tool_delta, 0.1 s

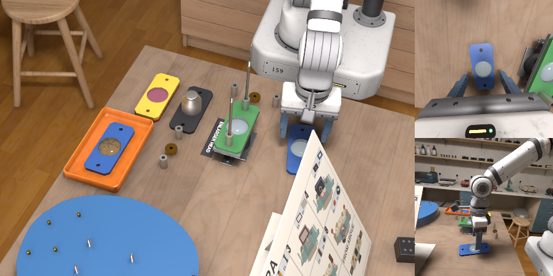R 212 959 823, 0 100 0, -99 0 14, 72. Camera 1011, 1 76 64, 100 -2 0

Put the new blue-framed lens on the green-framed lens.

R500500516500500499500
